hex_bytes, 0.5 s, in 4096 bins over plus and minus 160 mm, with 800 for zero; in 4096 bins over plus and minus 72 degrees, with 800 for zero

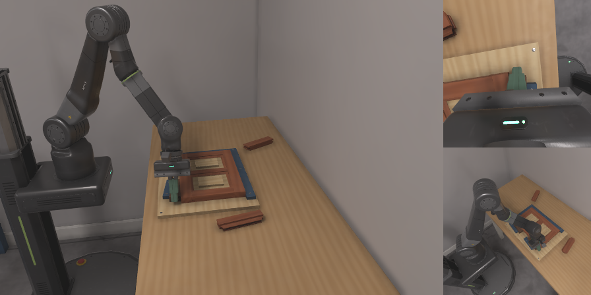R -169 621 956, 2 95 -32, -100 0 -6, 0. Base. Camera 655, -1 43 91, 100 3 0

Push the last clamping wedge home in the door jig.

8B6814685800800800A2E7FF801801
